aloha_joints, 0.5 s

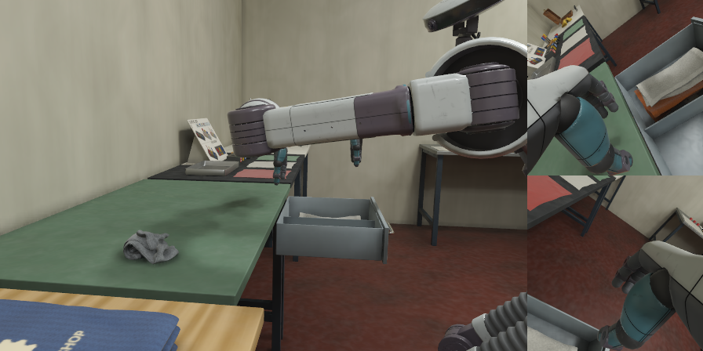R joints 108 84 -78 119 48 -97 100, 622 -565 929, 2 -5 -100, 39 -92 5, 71, tips 22 13 153, 30 103 154, 6 104 155. L joints 112 18 -84 86 81 -53 -1, 778 -192 892, 3 -4 -100, -37 93 -5, 70, tips 22 -13 153, 30 -103 154, 5 -103 154. Torso joints 364. Base. Camera -15 1182 1149, 52 -84 -16, -85 -53 1
[1.963, 0.316, -1.459, 1.504, 1.406, -0.922, -0.018, 0.59, 0.022, -0.013, 0.153, 0.030, -0.103, 0.154, 0.005, -0.103, 0.154, 1.882, 1.461, -1.356, 2.082, 0.845, -1.697, 1.747, 0.59, 0.022, 0.013, 0.153, 0.030, 0.103, 0.154, 0.006, 0.104, 0.155, 0.364, 0.000, 0.000, 0.000]

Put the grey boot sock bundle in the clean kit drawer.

[1.945, 0.551, -1.422, 1.630, 1.531, -0.958, -0.181, 0.60, 0.022, -0.013, 0.153, 0.030, -0.103, 0.154, 0.005, -0.103, 0.154, 1.881, 1.460, -1.358, 2.084, 0.842, -1.698, 1.749, 0.59, 0.021, 0.012, 0.153, 0.030, 0.104, 0.154, 0.006, 0.104, 0.155, 0.365, 0.000, 0.000, 0.000]
